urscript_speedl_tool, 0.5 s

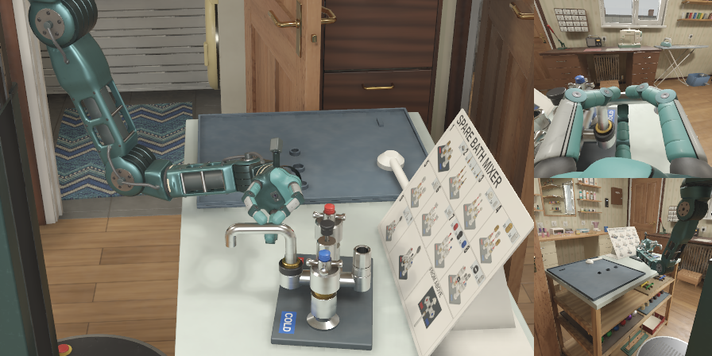R -2 799 1287, -11 0 -99, -86 50 10, 16, tips 0 -13 147, 12 7 149, -19 11 152. Base. Camera 956, 0 48 88, 100 1 0

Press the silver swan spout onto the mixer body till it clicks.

speedl(in_tool([0.000, -0.001, -0.006, -0.13, 0.08, 0.01]), a=5)
rq_move(254)
set_thumb([0.000, 0.000, 0.000])
set_index([0.000, 0.000, 0.000])
set_middle([0.000, 0.000, 0.000])
set_base([0.000, 0.000, 0.000])
